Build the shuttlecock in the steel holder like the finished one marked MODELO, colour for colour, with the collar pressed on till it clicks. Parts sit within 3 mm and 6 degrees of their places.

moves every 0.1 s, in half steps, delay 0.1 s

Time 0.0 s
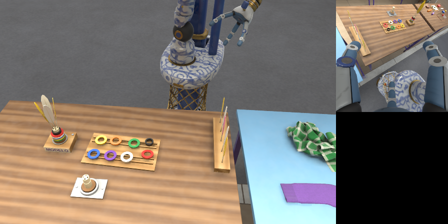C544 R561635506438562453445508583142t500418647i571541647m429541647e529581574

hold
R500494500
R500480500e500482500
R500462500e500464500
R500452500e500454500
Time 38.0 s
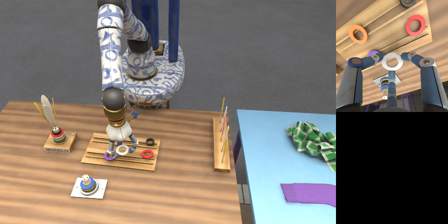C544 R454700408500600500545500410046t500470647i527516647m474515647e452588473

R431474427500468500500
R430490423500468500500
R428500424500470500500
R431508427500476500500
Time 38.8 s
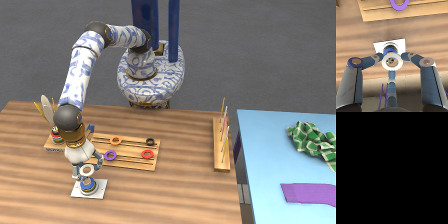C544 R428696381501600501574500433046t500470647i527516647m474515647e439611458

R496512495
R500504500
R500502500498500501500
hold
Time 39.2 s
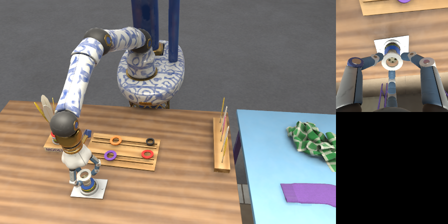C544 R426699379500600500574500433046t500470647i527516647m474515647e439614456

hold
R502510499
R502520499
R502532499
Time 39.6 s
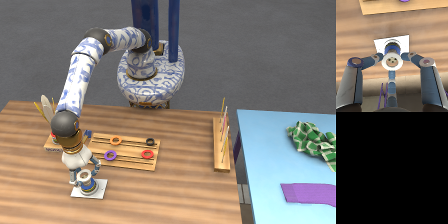C544 R426700378500600500574500433046t500470647i527516647m474515647e439614456

R500536500
R500536500
R500532500
R500522500
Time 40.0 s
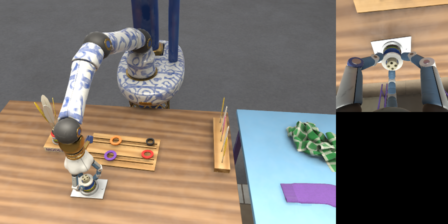C544 R427707378500600500574500433046t500470647i527516647m474515647e438617455

R500512500
Ri494496498m507498498
R500502500
hold
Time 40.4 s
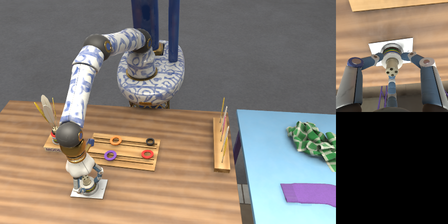C544 R427710378500600500574500433046t500470647i527516647m474515647e438619454

hold
Rt500502499i497498499m503498499
Rt500499500i499500500m500499500
Ri501501500m499500500
Rt500498500i502501500m499501500
Rt500498500i502501500m498502500
Rt500497500i502501500m498502500
Rt500495500i503502500m495503500
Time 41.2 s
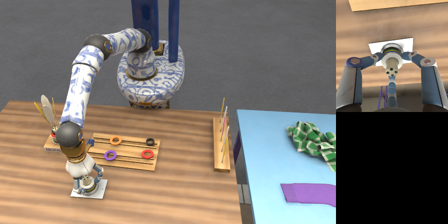C544 R427710378500600500574500433050t500467647i529517647m472516647e438619454

hold
hold
hold
R500492500
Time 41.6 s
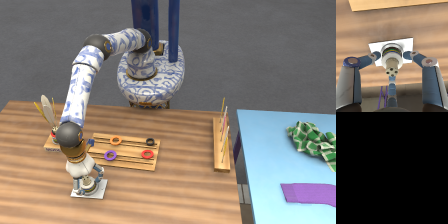C544 R427710378500600500574500433059t500463647i532518647m468519647e438619454

R498478501
R498460501
R500446500
R500444500
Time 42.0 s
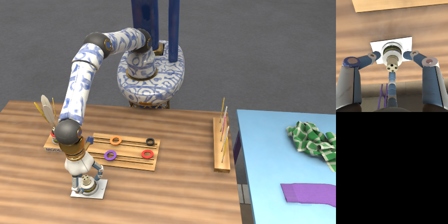C544 R426706378500600500574500433059t500462647i532519647m468519647e438617455

R501454502
R501470502
hold
hold
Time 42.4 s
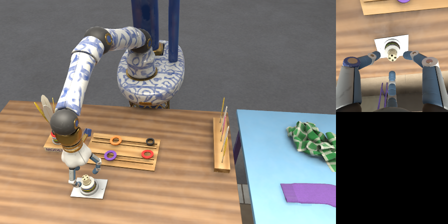C544 R426697378500600500574500433059t500462647i532519647m468519647e439613457

hold
hold
Rt500498501i502501501m498501501
Rt500487503i511507503m489506503
Rt500471503i525515503m475514503
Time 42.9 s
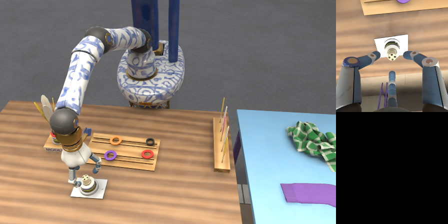C544 R427696378500600500574500433066t500459648i535520648m465521648e439613456

Rt500465501i533519500m467519500
Rt500469497i529516497m471516497
Rt500481496
Rm493504497
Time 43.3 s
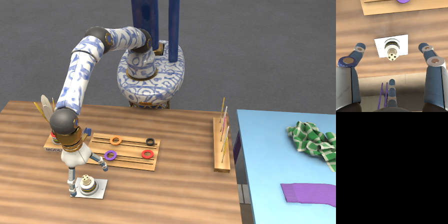C544 R427696378500600500574500433138t500423648i567538648m433539649e439613456

Rt500497499
hold
hold
R517502512t500510500i495498500m504497500
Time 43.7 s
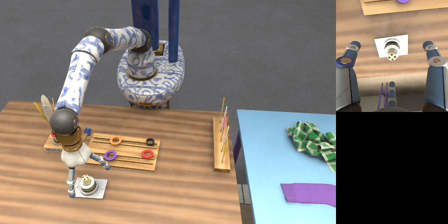C544 R427696378500600500574500433142t500418647i571540647m429541647e439613456

R535506526t500513500i490495500m509495500
R559512543496500501500t500512500m510494500
R574516556491498502500t500508499i492495499m509495499
R584516566490498500500t500506500i492495500m509495500
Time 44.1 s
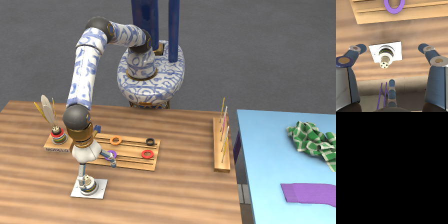C544 R435698384499600498574499433125t500431647i561536647m439535647e441606460

R588516568490498500500t500505500i491495500m510494500
R590518567488498501500t500505500i490494500m511494500
R590520567488498501500t500506500i491495500m510494500
R588522568488498501500t500507500i491495500m510494500
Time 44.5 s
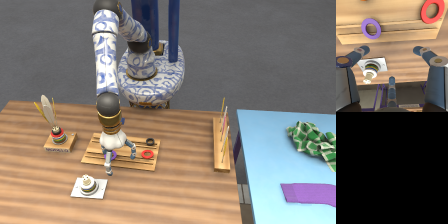C544 R454702398498599488575494434103t500438647i551529647m450529647e449592469

R587524567490498500500t500507500i490494500m510494500
R586526565491498502500t500508500i490494499m510494496
R578528558493498501500t500508500i490494495m510494492
R560526545t500508500i490494490m511494488
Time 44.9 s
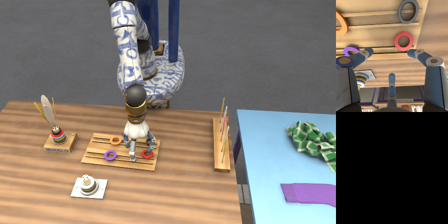C544 R472707411497598481576490436079t500447647i540523646m462522645e461584476

R538524529t500509499i490494487m505498494
R519518515t500511493i496498494m504498494
R508514507t500512490i497498495
Rt500511489i500500499m500499499
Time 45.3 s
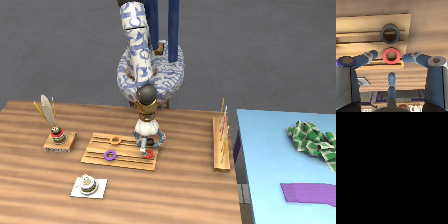C544 R479711417497598480576489436057t500459643i529517635m471517635e468584476

R500502500t500508498i493496496m505497497
Rt500498501i500500499m500500499
Rt500500499
Rt500501495
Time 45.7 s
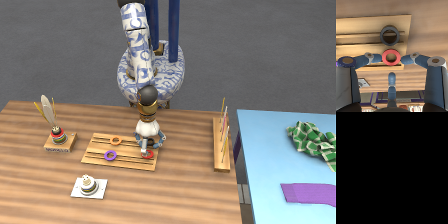C544 R479712417497598480576489437048t500466638i526515633m473515633e468584475

hold
Rt500501498
hold
R500502500
R496512495501496502500
R494524492501492502500
R494528492
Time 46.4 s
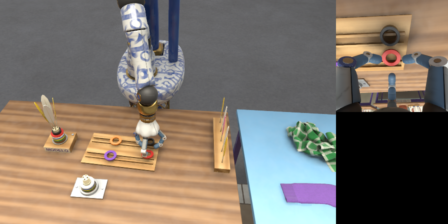C544 R479713417497598480577490437049t500468633i528516633m472516633e468585474

R496526495
R500518497
R500512497
hold
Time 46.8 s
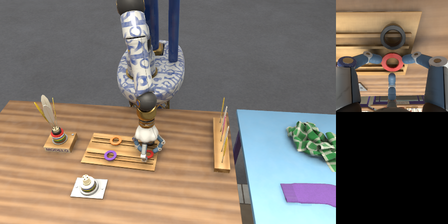C544 R478718415497598481579490439049t500468633i528516633m472516633e469588471

hold
hold
hold
R500502500
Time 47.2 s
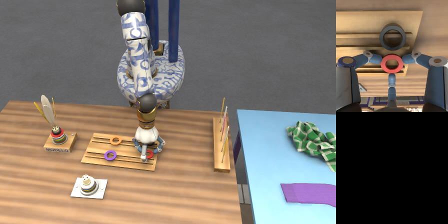C544 R478719415497598481579490439049t500468633i528516633m472516633e469588470

hold
R500502500
R500502500
R500502500
R500502500
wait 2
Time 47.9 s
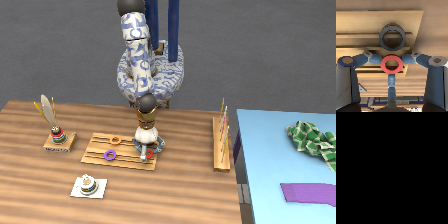C544 R478720415497598481579490439049t500468633i528516633m472516633e469589470

Rt500504500i495497500m505497500
hold
R499504498
Rt500500499i498499498m501499498
R500502500t500502498i495497497m504498496
Rm504498497
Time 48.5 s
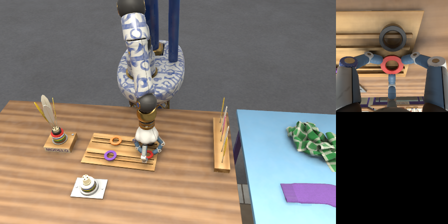C544 R478720415497598481579490439045t500470633i526515633m474515634e469589470

Rt500502499
hold
hold
R500488500
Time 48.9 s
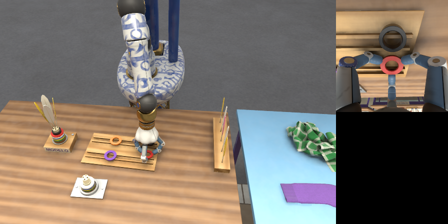C544 R478720415497598481579490439045t500469632i526515632m474515632e469589469

R500474500
R497460500
R495450496
R488440491503500500500
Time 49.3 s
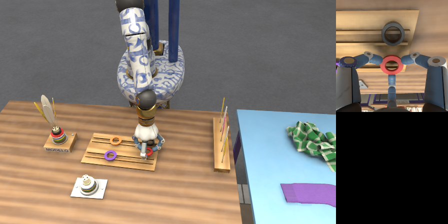C544 R478714415497598480579490439045t500469632i526515632m474515632e468586472

R479436486
R467440477504502499500
R460446471506502498500
R452456464509502498500
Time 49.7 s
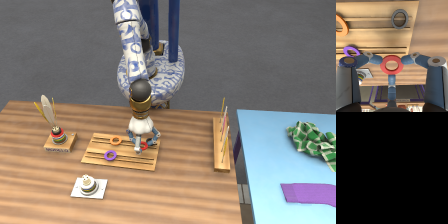C544 R473701411497598483578491438045t500469632i526515632m474515632e462582478

R447466460509502498500
R443478459507504499500
R440484455507504499500
R440490455506502498500
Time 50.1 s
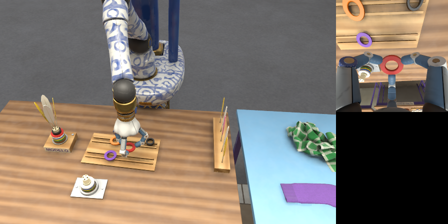C544 R462695403498599489577494436045t500469632i526515632m474515632e455584477

R437494455506502498500
R437498455506502501500
R439498457506502501500
R440500455507504499500
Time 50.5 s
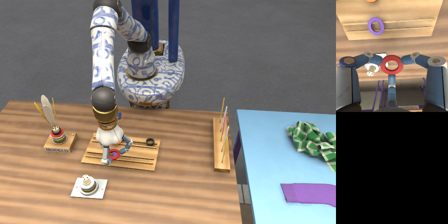C544 R447694393499600494576497435045t500469632i526515632m474515632e447593469

R437500455507504499500
R440502455506502501500
R441504457504502499500
R447510460
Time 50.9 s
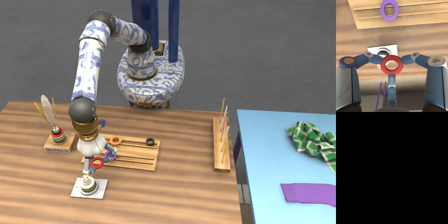C544 R434694384500600499575500433045t500469632i526515632m474515632e442604461

R454516467
R467520477
R478522484
R488520491501500502500m503498499
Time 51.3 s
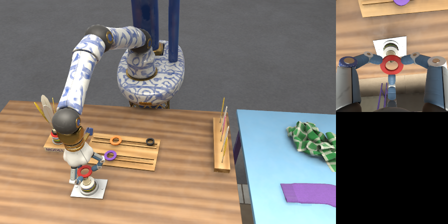C544 R427698379500600500574500433045t500469632i526515632m474515632e440613456

R495514496
R499506498
hold
hold
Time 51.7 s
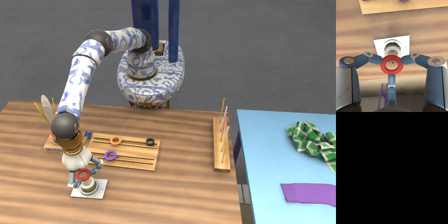C544 R426700378500600501574501433045t500469632i526515632m473515632e440615455

R501512502
R502526503
R502532503
R503530500
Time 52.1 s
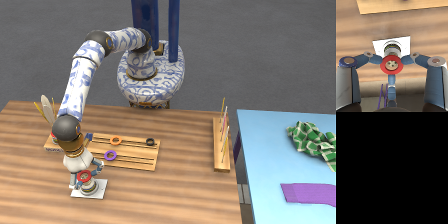C544 R427704379500600501574501433045t500469632i526515632m473515632e440616455

R501532502
R500534500
R500526500
R500514500
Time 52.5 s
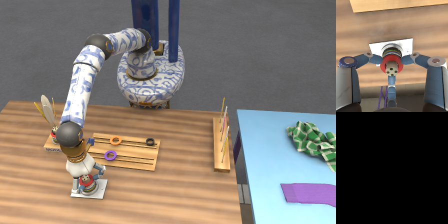C544 R427711379500600501574501433045t500469632i526515632m473515632e439618454

R500506500
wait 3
Rt500501500i498498500m502499500
Rt500500501i499500500m501500500
Rt500499501i501500500m499500500
Rt500499501i501501500m499501501
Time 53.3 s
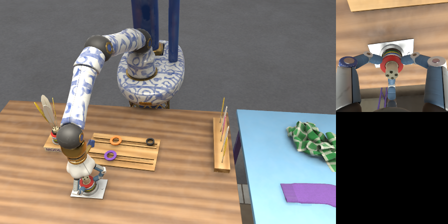C544 R427712379500600500574501433048t500467634i527516633m472515634e439619453

Rt500498503i502501502m498501503
Rt500497504i503502503m497502503
Rt500497504i503502504m497502504
Rt500498502i503502505m497502504
hold
Ri502501502
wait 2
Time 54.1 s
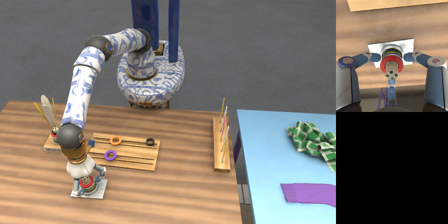C544 R427712379500600500574501433057t500465638i531518638m467518639e439619453

R500490500t500499501
R500476500
R500456500
R500440503t500499500
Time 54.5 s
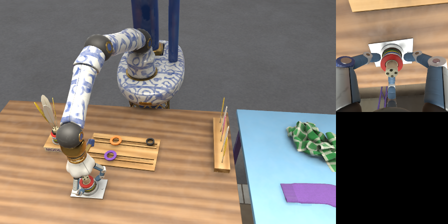C544 R427710378500600500574501433058t500464639i532518638m467518639e439618454

R500438503
R500448500
R500468500
R500486500
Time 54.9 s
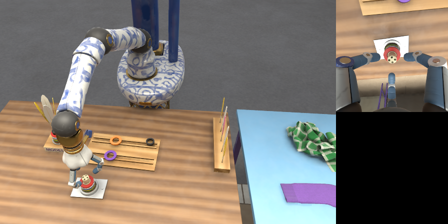C544 R427697379500600500574500433058t500463639i532518638m467518639e440613456

hold
R500500500
hold
Rt500498501i502501501m499502501
Rt500488506i510506506m490507506
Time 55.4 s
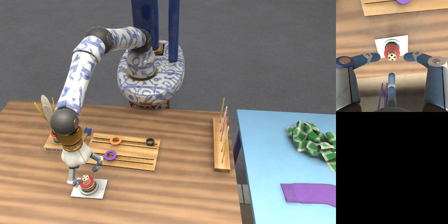C544 R427696379500600500574501433058t500463639i532518638m467518639e440613456

Rt500471510i524514510m476515510
Rt500462507i532518508m470517508
Ri529517502m471516502
Rt500482498
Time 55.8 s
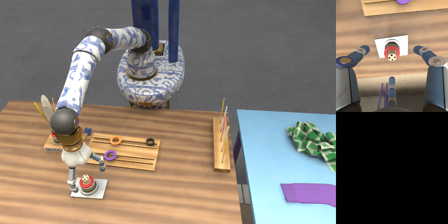C544 R427696379500600500574501433121t500430648i559534649m442534649e440613456

hold
Rt500496499m497502499
hold
hold
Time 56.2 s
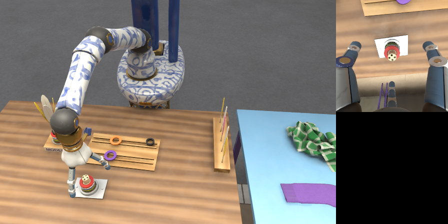C544 R427696379500600500574501433142t500418646i570541647m429541647e440613456

R514502515t500511500i495497500m505498500
R530502530t500513500i491494500m510495500
R551504549t500512500i490494500m509495500
R563506562t500508499i491495499m508495499
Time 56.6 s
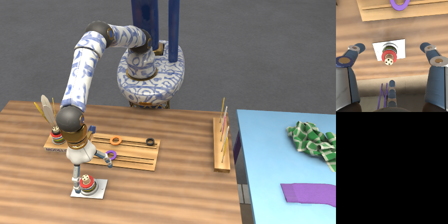C544 R431697383499600500574501433130t500429647i564537647m436537647e441609458

R571508572t500506500i491495499m508495499
R576508575t500505500i490495500m509495500
R579508576t500505500i489494500m510494500
R579508576t500506500i489494500m510494500
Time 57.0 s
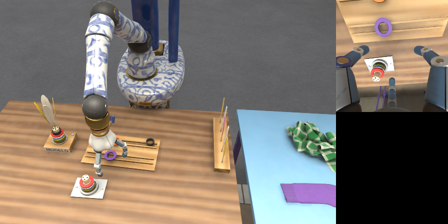C544 R446699397499600500574500433109t500436647i553530646m446531647e446595467

R577508577t500507500i490494500m510494500
R577508577t500507500i490494500m510494500
R576510575499500498500t500508500i490494500m510494500
R575514574t500508500i490494500m510494500
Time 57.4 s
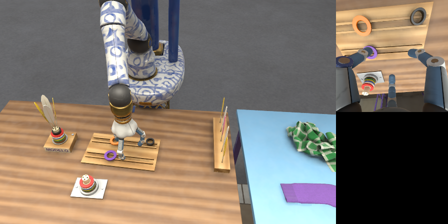C544 R462700413499600500574500433085t500445647i541524647m458524647e454586475

R571516572502500499500t500508500i490494500m510494500
R565520564t500510500i490494500m511494500
R550520548t500512500i496497500m509494500
R533520533t500512500i496497500m505497500
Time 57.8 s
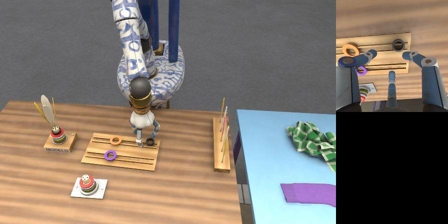C544 R477704427500600499574500433060t500455647i529517647m470518647e461581480

R518516517t500512500i497498500m503498500
R508512507t500502500i495497499m505497499
Rt500508497i486492495m514492495
Rt500503500i499500500m501500500
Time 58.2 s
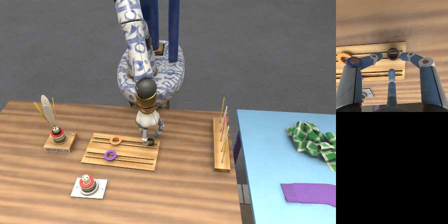C544 R480707430500600500574500433045t500466647i525514646m475514646e463581480

Rt500508499i494497498m506497498
Rt500500501i506504502m493504502
R500502500
R503514500t500498501
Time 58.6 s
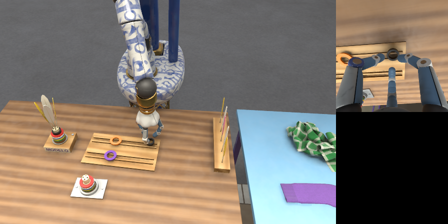C544 R480707430500600500574500433036t500472646i521512645m479512645e463581480

R506526501i503502501
R504532499
R501528502
R498520501
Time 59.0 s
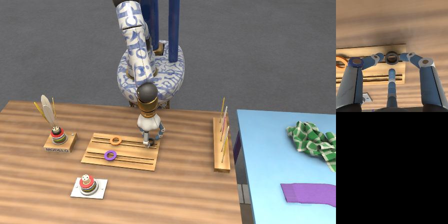C544 R481712430500600500574500433043t500470647i525515646m475515646e464583477

R500512500
hold
R500500500
hold
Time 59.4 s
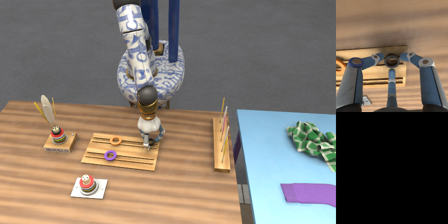C544 R481715430500600500574500433043t500470647i525515646m475515646e464585474

hold
Rt500503500i498499500m502499500
Rt500505500i496498500m504498500
Rt500505500
Rt500505500i496498500m504498500
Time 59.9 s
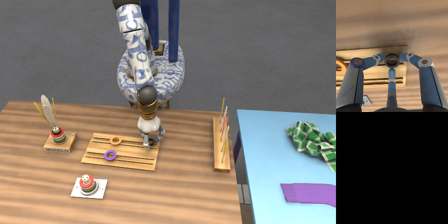C544 R481715430500600500574500433038t500474647i523514646m477513646e464585475

Rt500505500i496498500m504498500
R500500500i496497500m504498500
Rt500502499i497498499m502498499
Rt500505498i493496497m506496497
R500498500t500505497
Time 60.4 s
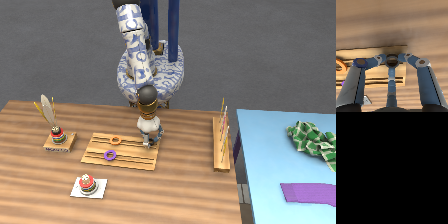C544 R481714430500600500574500433032t500477647i521512647m479512647e464585475

R500480500
R496458498
R486436488
R471424472
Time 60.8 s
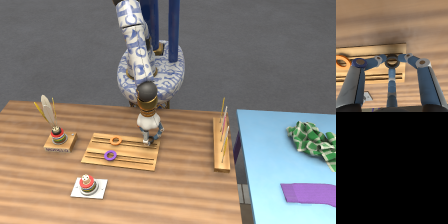C544 R480709430500600500574500433031t500477646i520512647m479512646e464583477

R453430453
R438448439e464504500
R426466428e460518481
R422478426
